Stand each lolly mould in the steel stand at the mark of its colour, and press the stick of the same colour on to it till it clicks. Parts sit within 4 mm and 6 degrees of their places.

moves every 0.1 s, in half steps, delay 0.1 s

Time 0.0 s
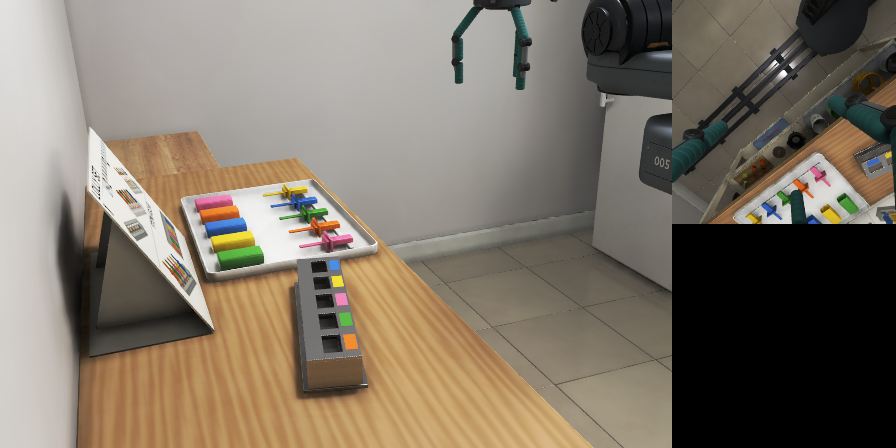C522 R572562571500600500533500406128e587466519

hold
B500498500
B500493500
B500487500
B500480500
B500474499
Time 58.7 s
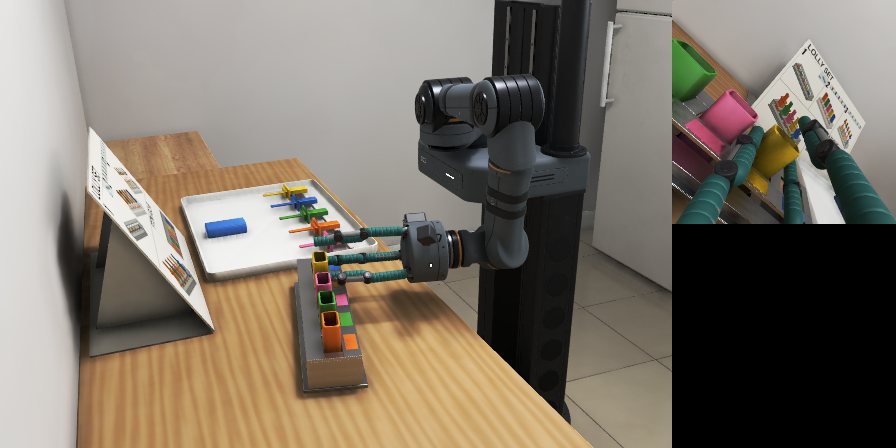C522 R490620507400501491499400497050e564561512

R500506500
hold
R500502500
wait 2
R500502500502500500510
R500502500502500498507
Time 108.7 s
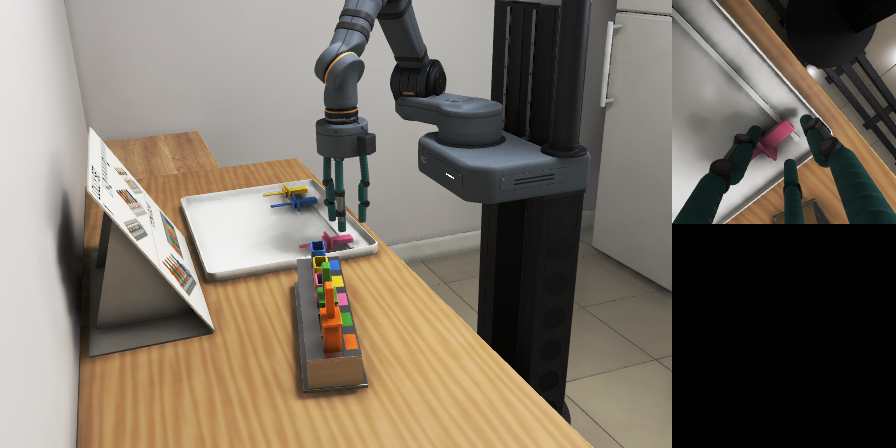C522 R499627572500600500595500532056e522515612

R506530500
R504536500
R500534500
R500524500
R500514502
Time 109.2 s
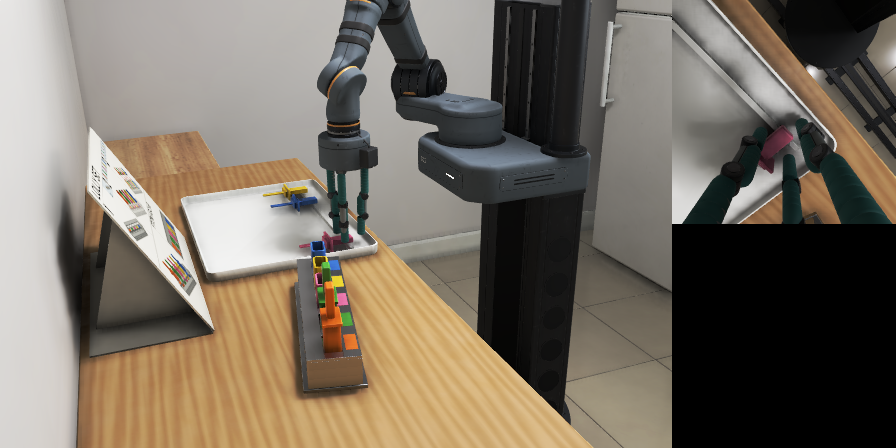C522 R500635572500600500595500532042e521518608

R500506502
R500502500
hold
R500500500500500500483
hold
hold
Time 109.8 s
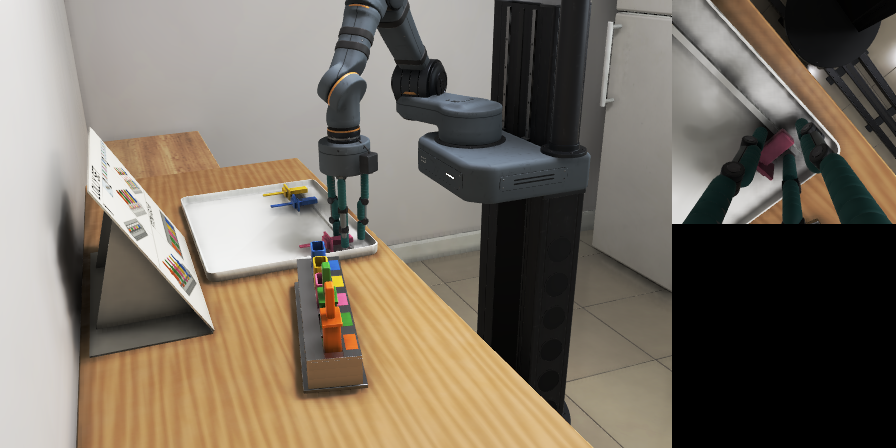C522 R500636572500600500595500532039e520519608

hold
hold
hold
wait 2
R498490500506494502473
R498478500514486503500
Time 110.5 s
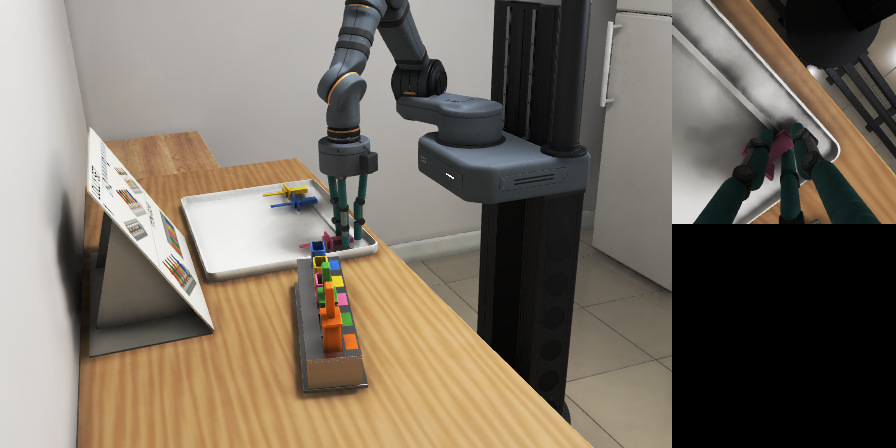C522 R500636573500600501595500533027e520518607

R500470496522478505500
R500466492526474507500
R499460488528474507500
R499458482528474507500
R499460478528472507500
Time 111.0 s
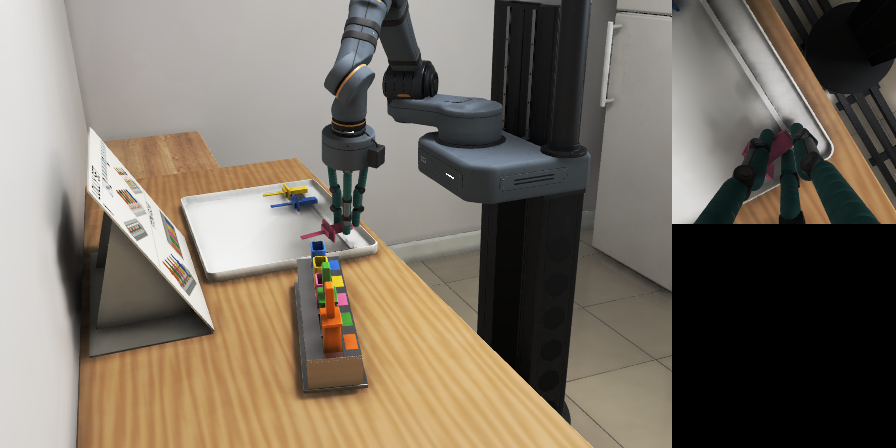C522 R500626571493598521585495552026e521517598

R501462476528472507500
R501462472528474507500
R498464468528474507500
R498466466528472507500
R500468466528472507500
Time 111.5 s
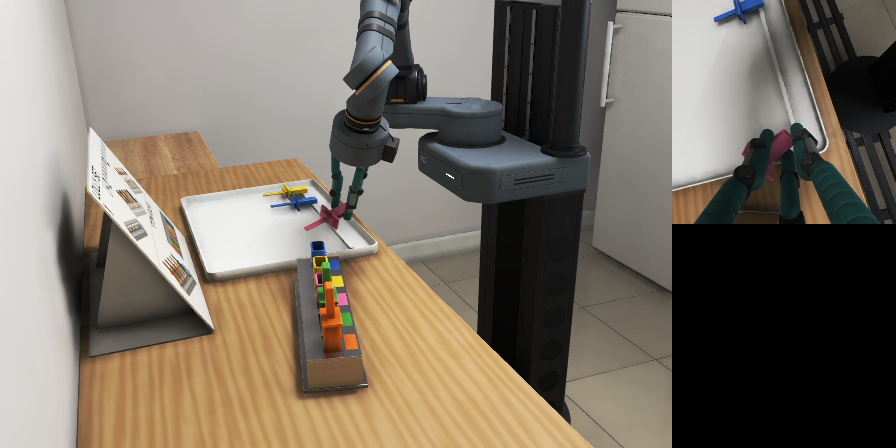C522 R500616563480589542570483569025e523519581

R500468466528472507500
R498470464528472507500
R498472462526472507500
R498472460526472507500
R500472460528472507500
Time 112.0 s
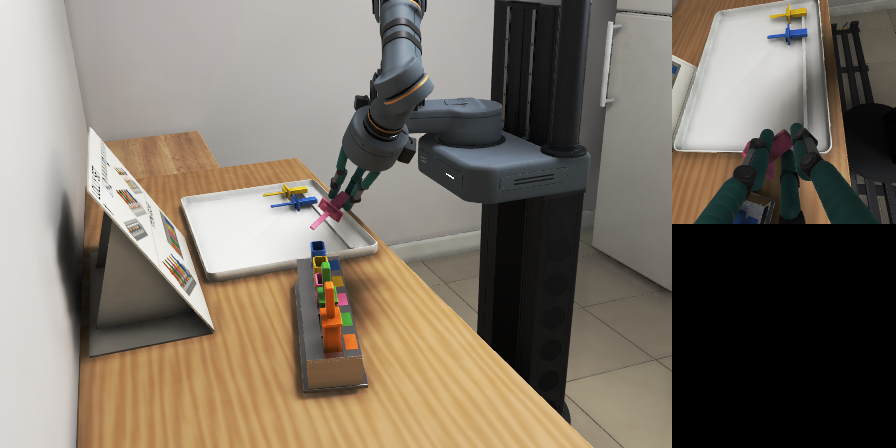C522 R500607553463575555552468579025e529523563

R500474460528472509500
R498474458528472509500
R498474458528472507500
R498476456528472507500
R498478456526472507500
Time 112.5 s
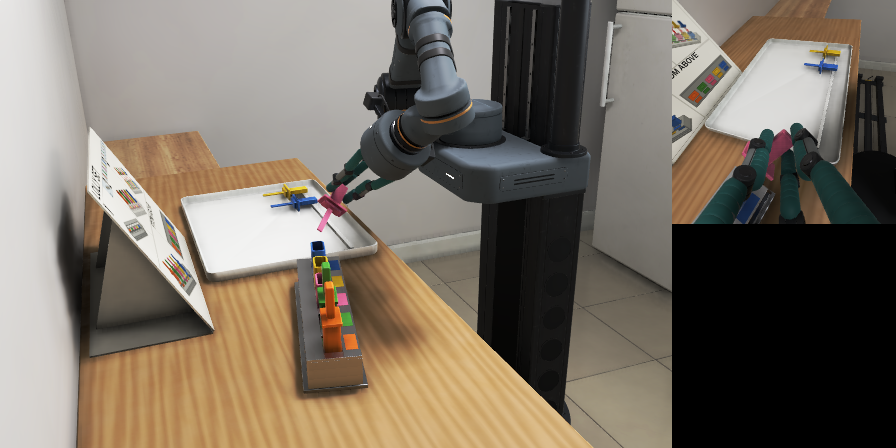C522 R499600542444557560533449579025e537527547

R498478456526472507500
R498478456528470507500
R498480454528472507500e532526464
R498482454526472507500e532522466
R496482454526472507500e531516473
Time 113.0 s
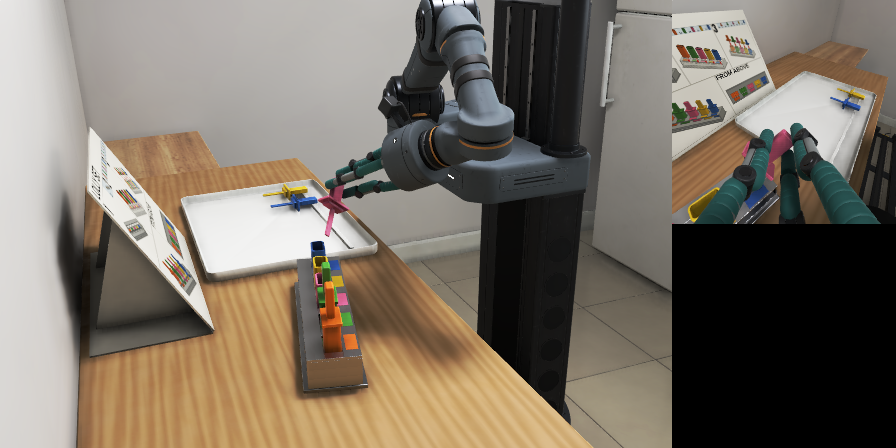C522 R499594530426538555516431570025e546532536

R498482452526472507500e531516473
R498484452526472507500
R498486452526472507500
R498486452526472507500
R498488450526472507500
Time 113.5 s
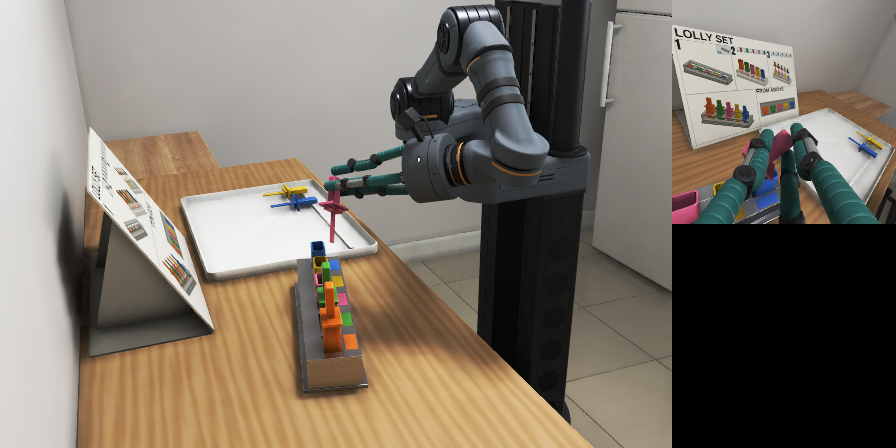C522 R498589517411521541505415553025e554536530

R496490450526472507500
R496492450526472505500
R496494450526472505500
R494498450526472507500
R492504448526472507500
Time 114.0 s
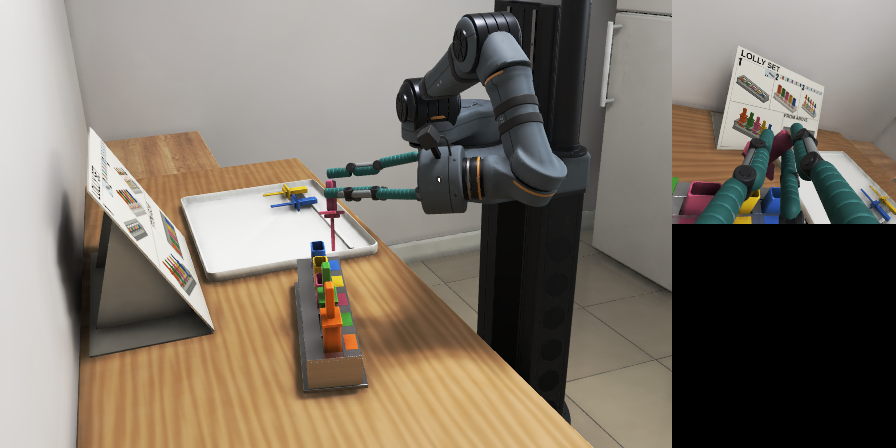C522 R497587503402508520499405530025e558538527

R492508452526474505500
R490514460526474505500
R489518471524472505500
R489518482520476503500
R494516492516484501500
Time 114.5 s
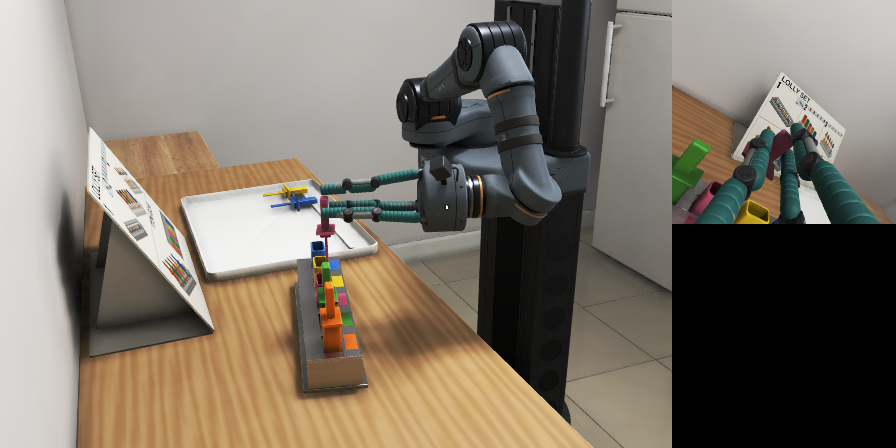C522 R494591492400500496500400506025e559541527

R498508498508492502500
hold
hold
R498500500
hold
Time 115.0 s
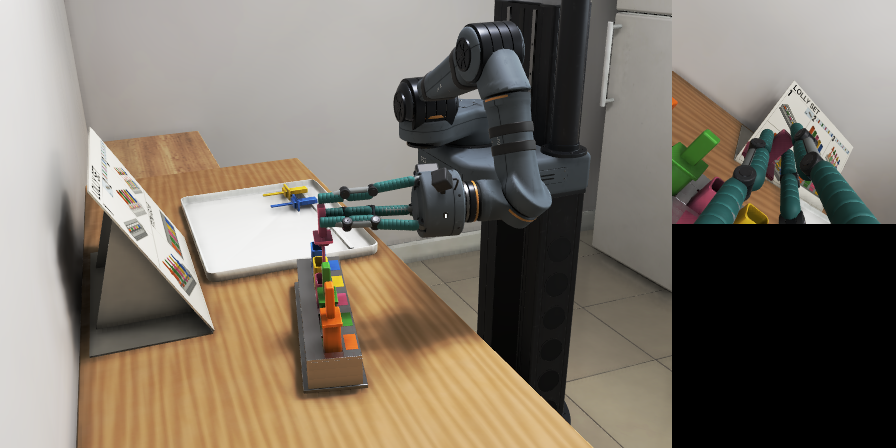C522 R494592491401500490500400500025e558541527

R498504500502502500500
R494512502504502498500
R494524500504502498500
R496536500e498526494
R500540498e500534494
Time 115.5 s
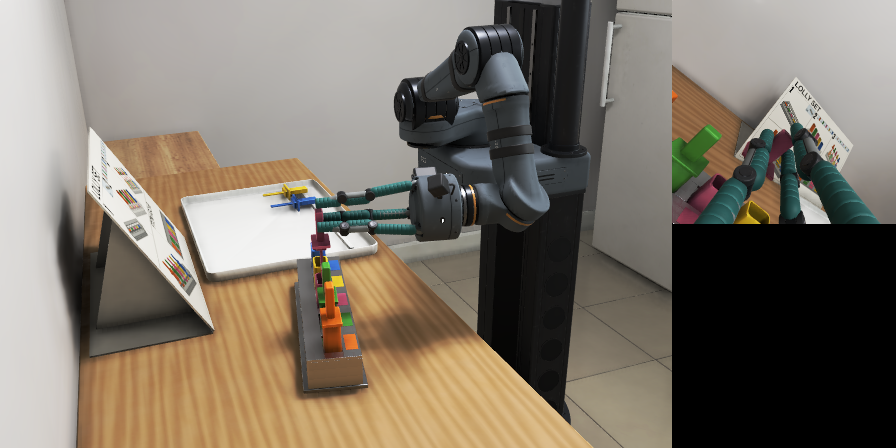C522 R492596492400501492499400498025e558545526

R500540500
R500536500
R500528500
R500526500
R500526500
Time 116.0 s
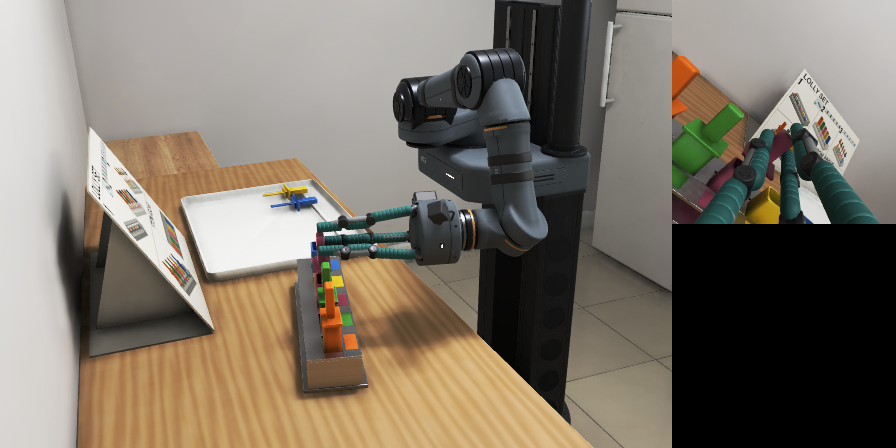C522 R493605492400500492500400498025e559552523

R500524498
R500520498
R500516498
R498514500
R498512498
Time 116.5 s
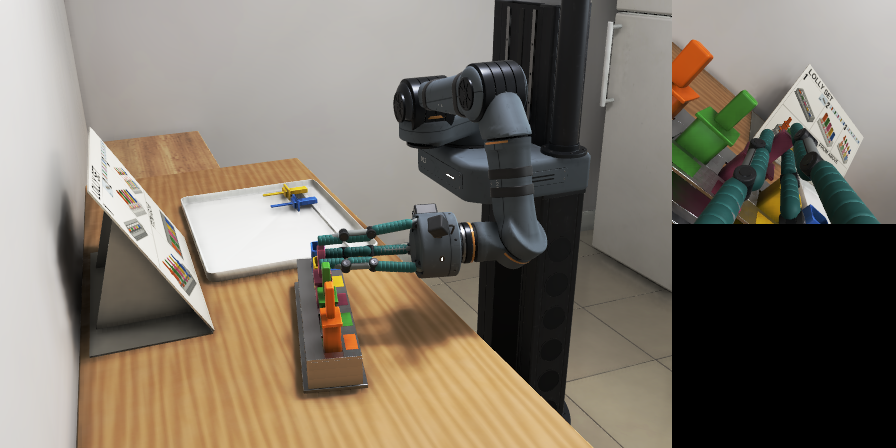C522 R493609492400500492501400498025e559556522

R498512498
hold
hold
R498492498
R498476498
R498474500
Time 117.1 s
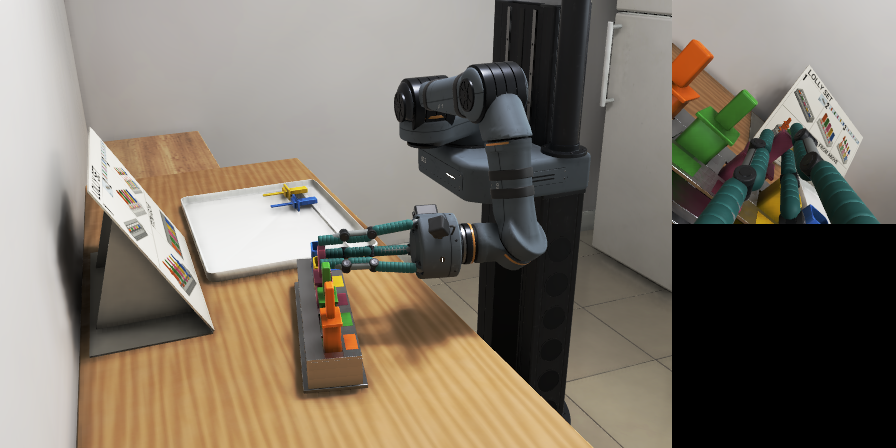C522 R493608491400501491500400498025e559553523

R500486502500500500500
hold
hold
R500502500
R502510500
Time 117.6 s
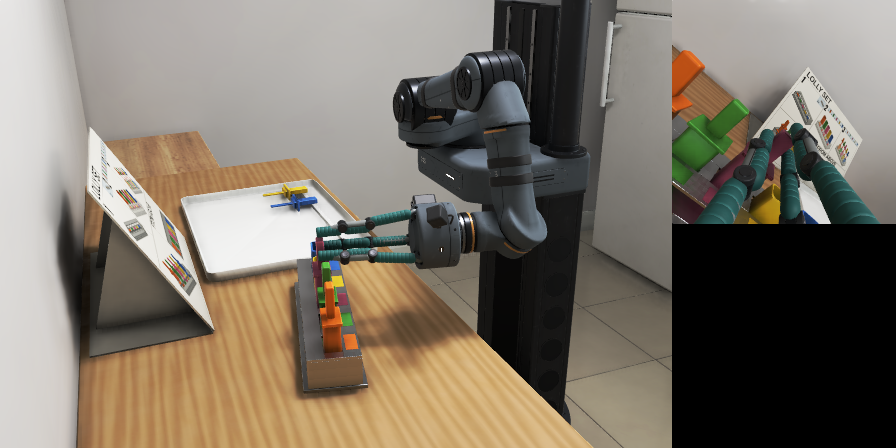C522 R492606491400501491499400498025e559552523

R502520500
R500520500
R500512500500500500516
hold
R500502500
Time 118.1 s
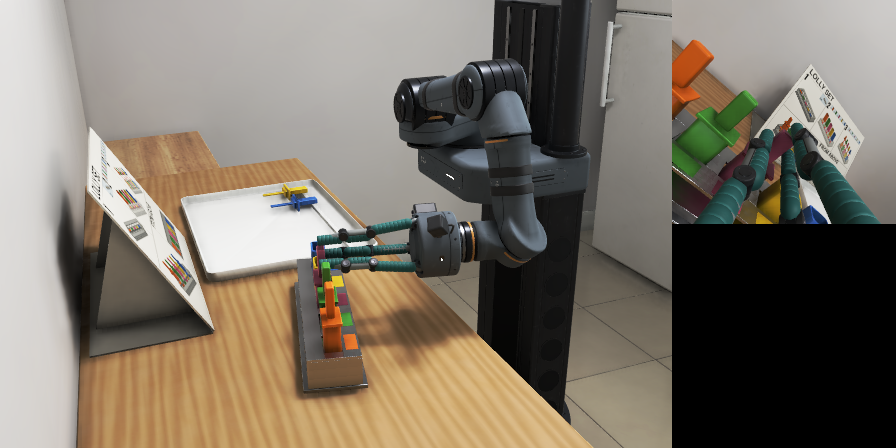C522 R493609491400501491500400498031e559555522

hold
hold
hold
hold
R514494503
R528488509
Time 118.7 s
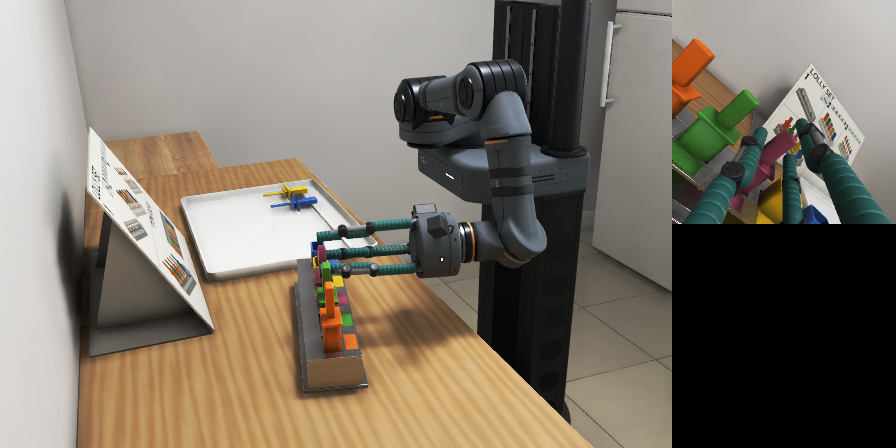C522 R493609492400501492499400498042e560554522

R541482518494506498500
R543480530486514497514
R540484546480520497500
R533486560476524495500
R525490571476528495500
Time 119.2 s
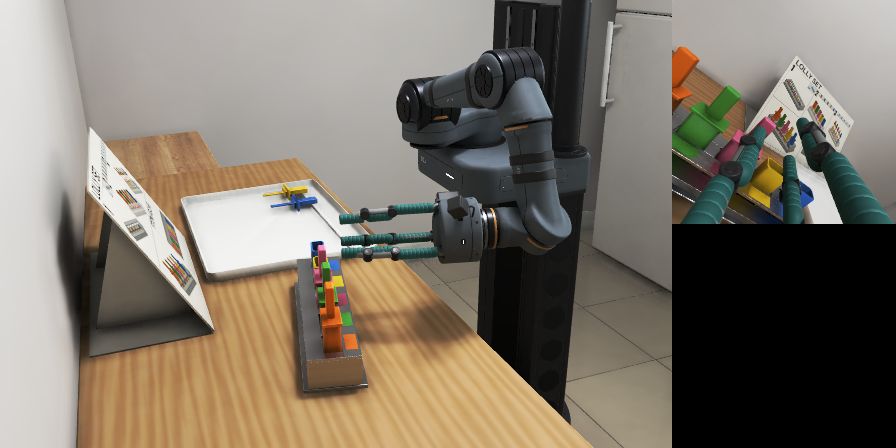C522 R503605500400503502497401510051e567549525

R516494575476528495500e497484520
R508498576474528495500e487482525
R502500578474528495500e481482525
R500502580476528495500
R498504578476528495500
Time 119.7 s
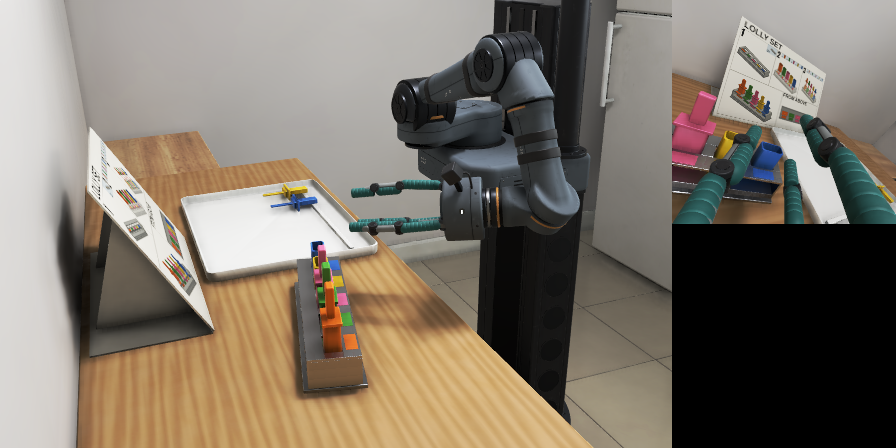C522 R507604521404511525498406534056e565544531

R494506576474528495500
R492506576474528495500
R490508577476528493500
R490508575476528493500
R490508575474528493500
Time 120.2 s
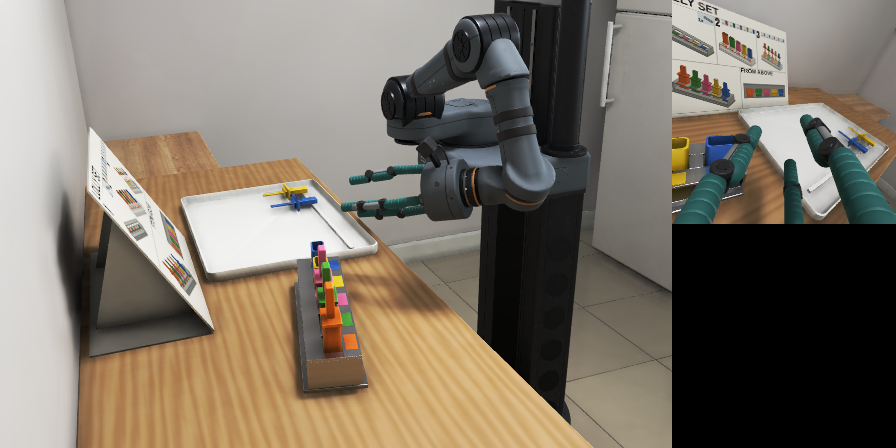C522 R505605542414524544505417556056e556537541

R488508575476528495500
R488510575476528495500e452474552
R485510573474528493500e453472562
R485510573474526493500
R485510573476526495500
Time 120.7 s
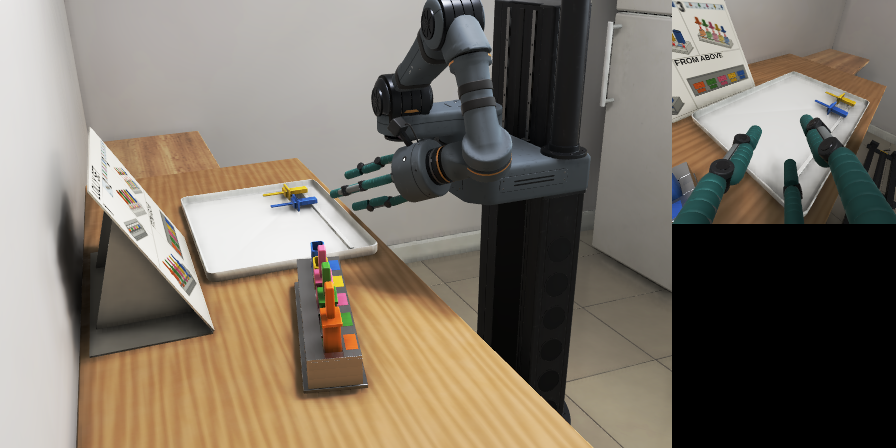C522 R501608563428541556517433572056e544528556

R485510571476528495500
R483512569476528493500
R483512571476526493500
R483512571476526495500
R483512571474526495500
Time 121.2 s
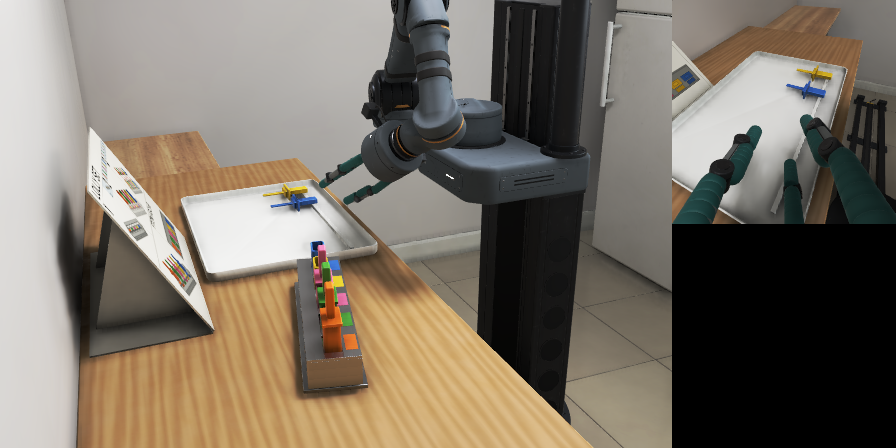C522 R497611582445558560534449580056e533520575

R483512569474526493500
R481512569474528493500
R481512567476526495500
R481512567476526495500
R481512567476526495500
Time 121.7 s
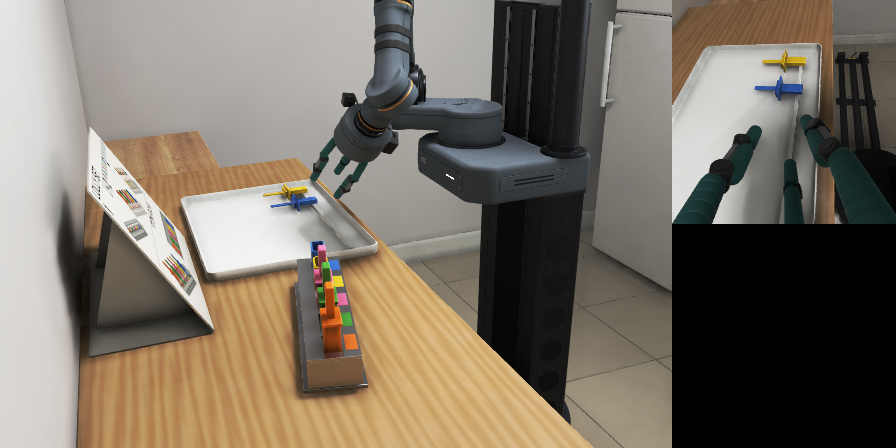C522 R492615601463575555552467579056e525512599

R479512569474526495500
R479512569474526495500
R479512567476526495500
R479514565476526495500
R477514565474526495500
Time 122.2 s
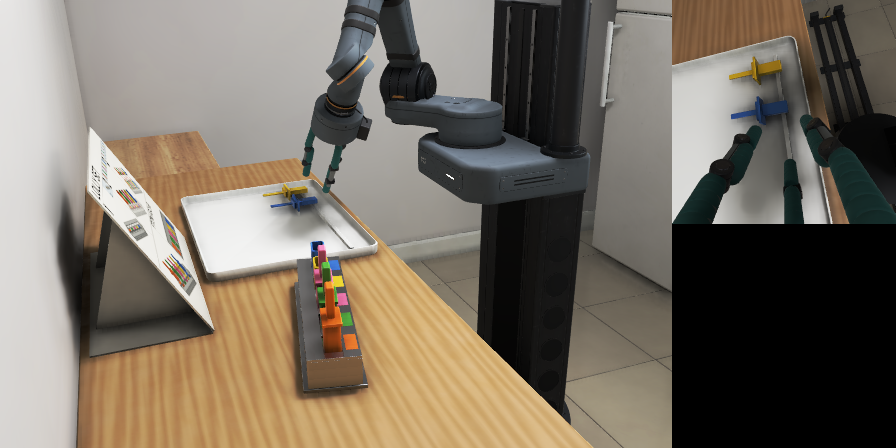C522 R486618620480588543570482570056e522507622

R477512567474524495500
R477514567476524495500
R477514563476526495500e499508564
R477514563476526497500e495510560
R479514565476526497500
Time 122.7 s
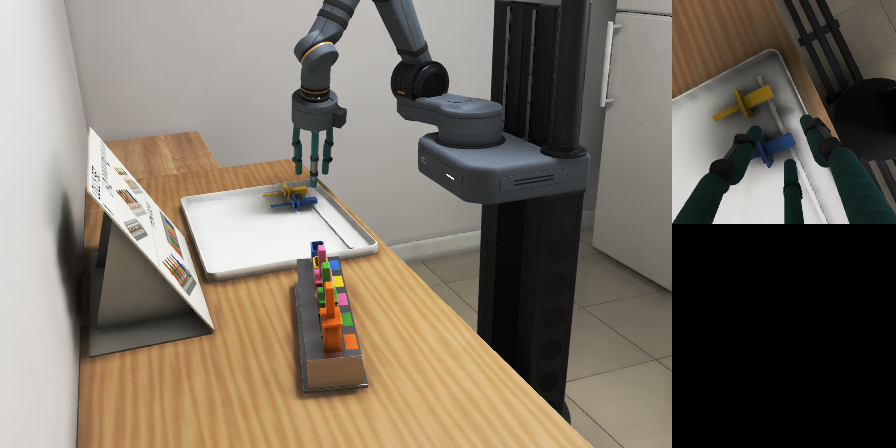C522 R479623638494597523585493553056e521508640

R479516557474526497500
R478514547476524497500
R486510535480520497500
R491510522486516499500
R494506510492508500500
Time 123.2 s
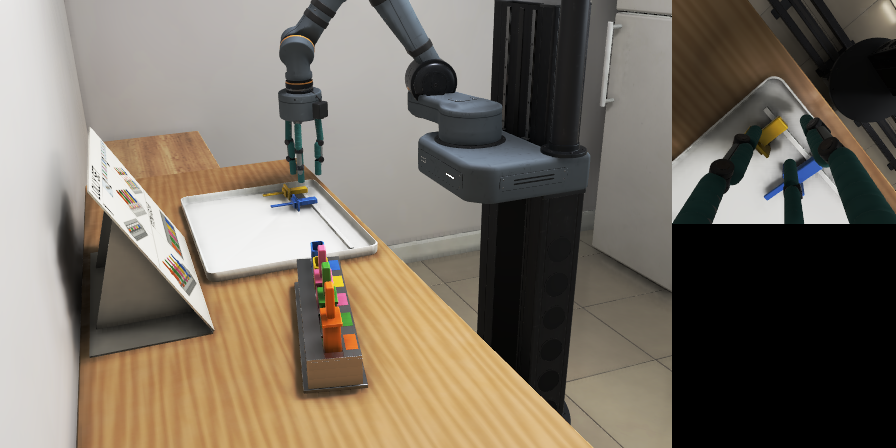C522 R474626651500600502594499534056e516511652

R498502502498502500500
hold
hold
hold
R500514498500500500486
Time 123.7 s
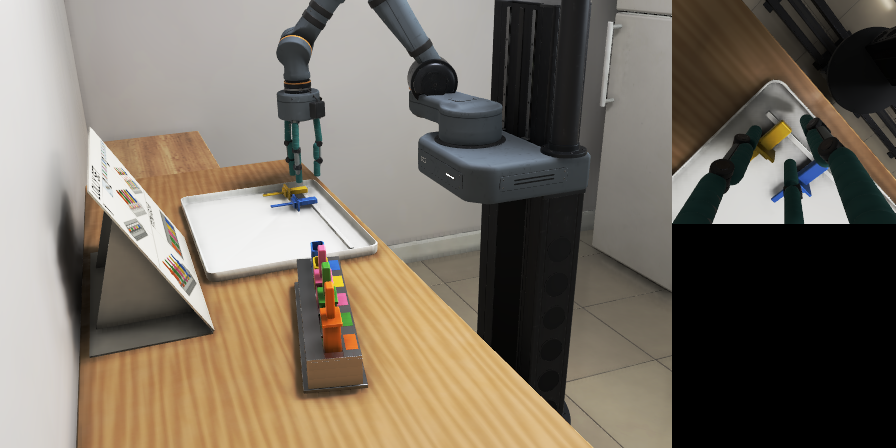C522 R474627652500600500595500532056e516511653

R498528498
R496536498
R498534500
R500524500
R500514500
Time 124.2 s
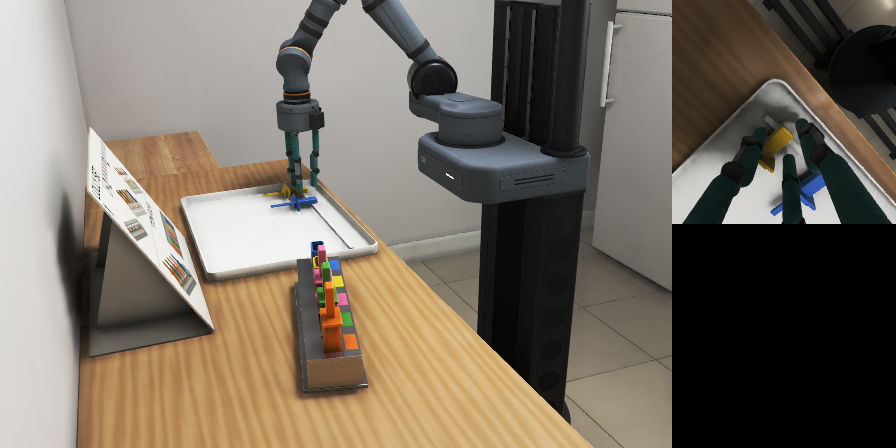C522 R473634652500600500595500531042e510515653

hold
R500502500
hold
R500500500500500500483
hold
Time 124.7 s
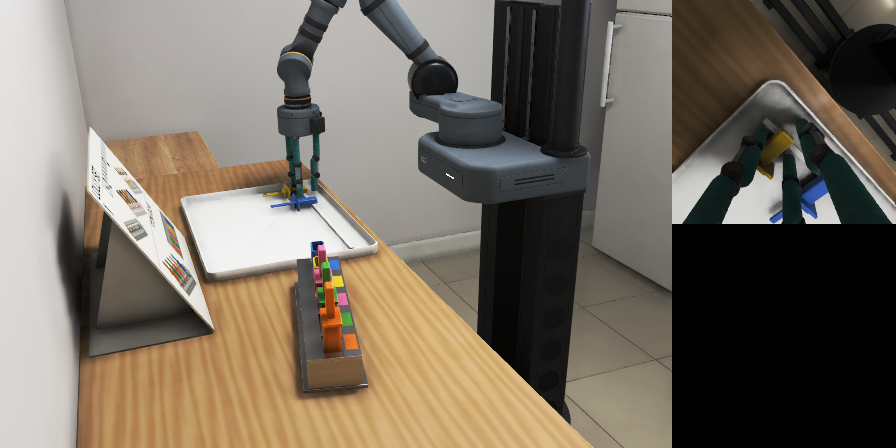C522 R473636652500600500595500531041e510515653

hold
hold
hold
hold
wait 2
R500484498508492502473
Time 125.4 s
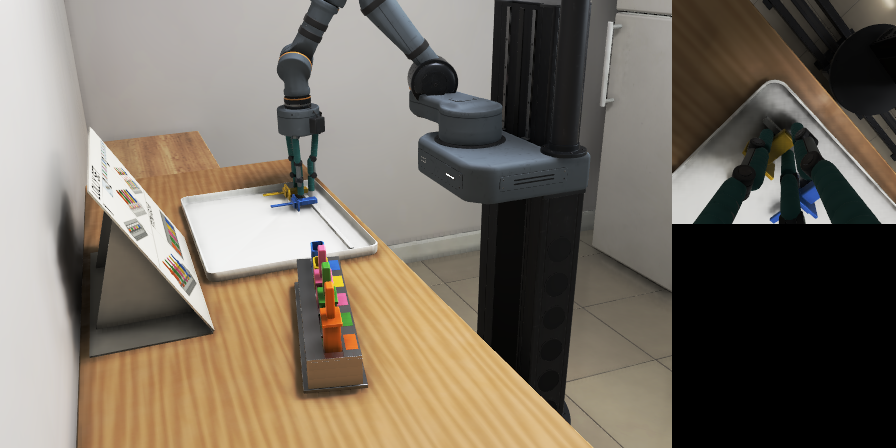C522 R473636652500600500595500531027e510515653

R502468494514486503500
R503458482520480505500
R507456472526474505500
R508456460528472505500
R510456449528474505500
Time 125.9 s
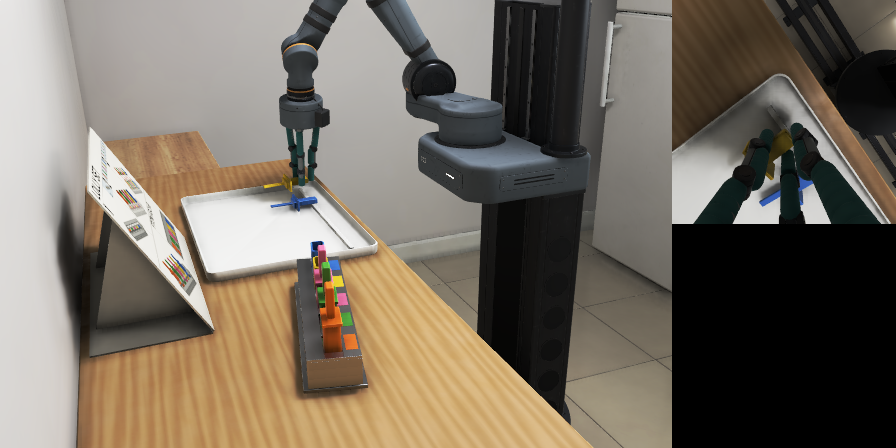C522 R474626647494598516588497548026e518509643

R509460441528474505500
R509464439526474505500
R509468437526472505500
R511472437528472505500
R511474433528474505500
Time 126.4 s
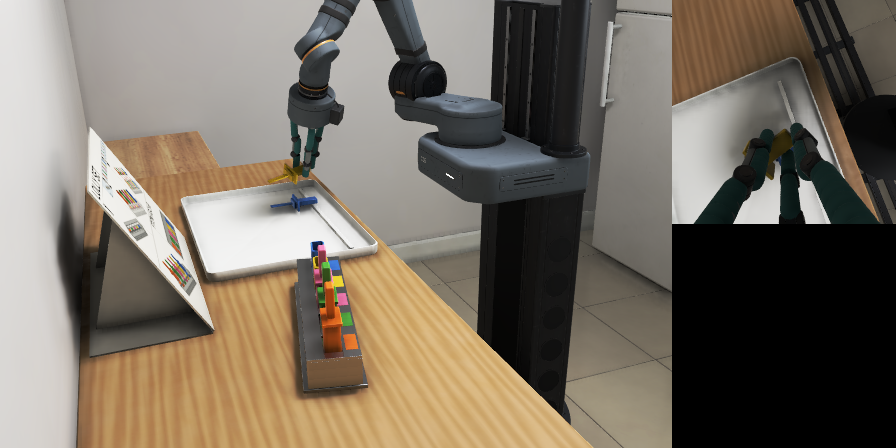C522 R477616631482591538573487567025e522506628

R511476431526474503500e499510434
R511478433526474503500
R513478435526474505500
R511478431526472505500
R511480429528472505500
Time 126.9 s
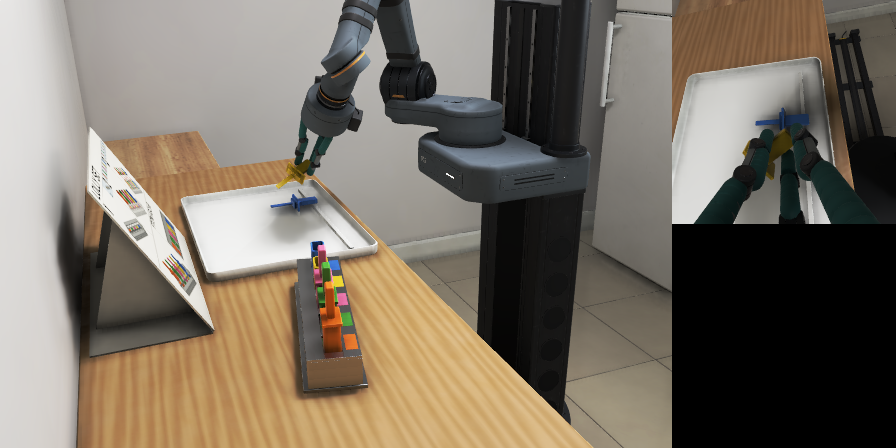C522 R480609613466578553556471578025e523509609

R511482431528474507500
R511482431526474507500
R511482429526474505500
R509482430528474505500
R509484430528472507500
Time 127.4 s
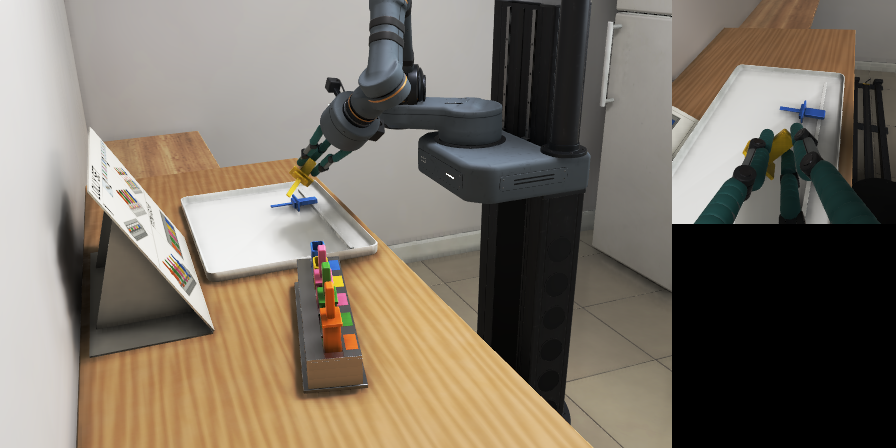C522 R483603593447561560537453580025e527514585

R511486429526472507500
R511484429526472505500e531528436
R509484430526474505500
R509486430526474507500
R511486427526472507500
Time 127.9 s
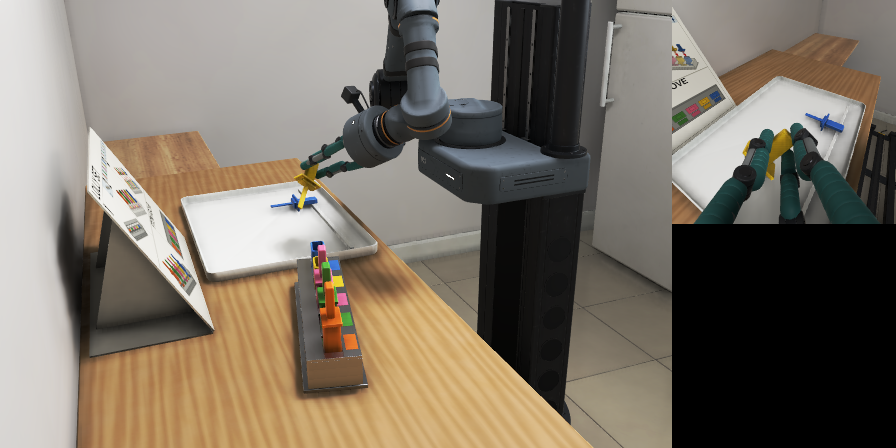C522 R486599574430542557520435573025e535522566

R511486427526472507500
R509488428526472507500
R509488428526472507500
R510488425526472507500
R510488425526472505500
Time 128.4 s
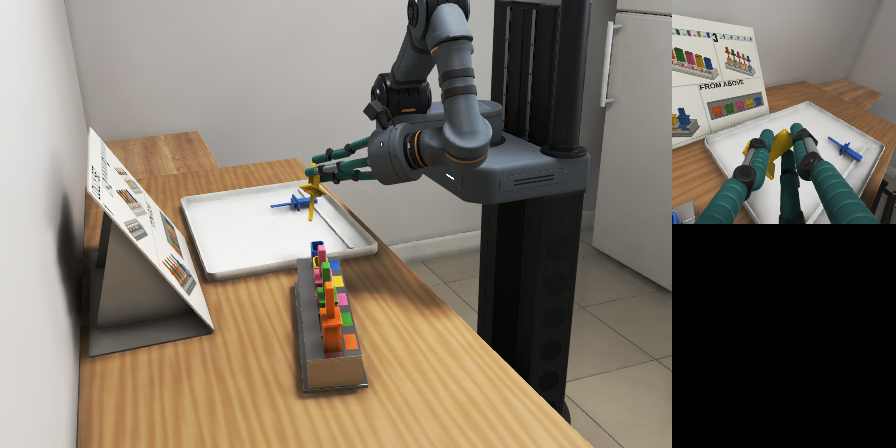C522 R489595553414524545507418557025e545528551

R508490426526472505500e530526467
R508490426526472507500
R509492428526472507500
R508492424526470507500
R506492424526472507500
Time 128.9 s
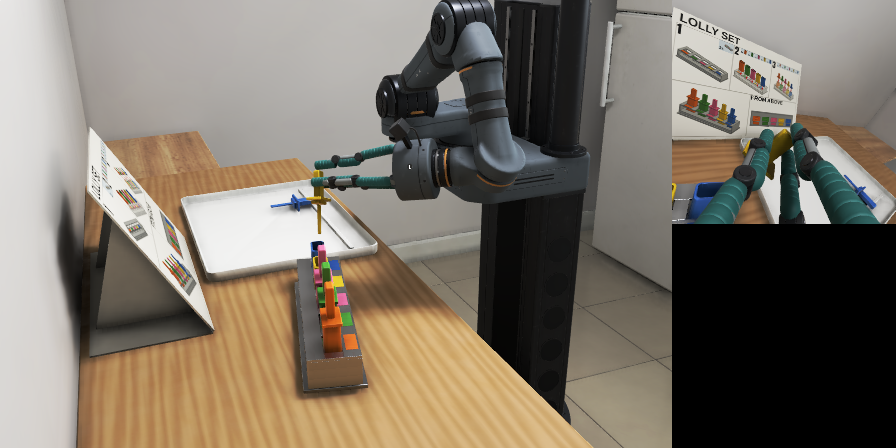C522 R491593532404511526499406535025e553534541

R506494426526472507500
R506496426526472505500
R503498432528472505500
R499500440526472505500
R496502456520476505500e500510502
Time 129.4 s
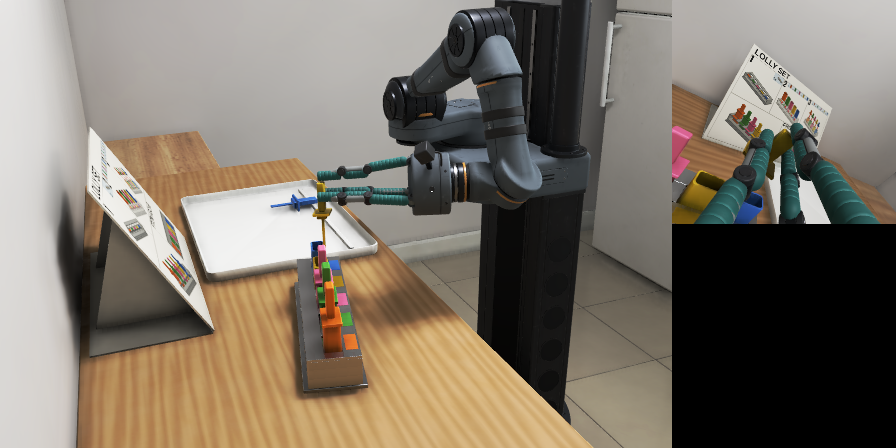C522 R493591513400502502498400510025e557537536

R493504474514482503500
R493504488508490502500
hold
hold
R500500500
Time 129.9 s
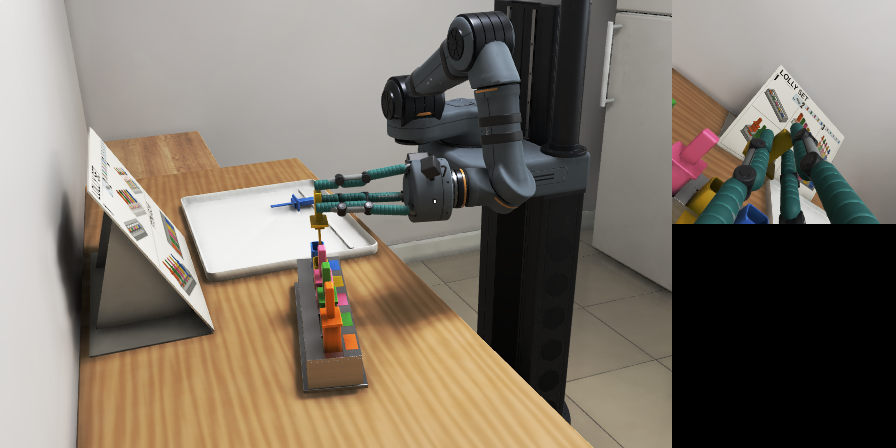C522 R492592507400500490500400500025e557538537

hold
R498504500502500500500
R498510498506500498500
R496522500508500498500
R498534500
R500542500
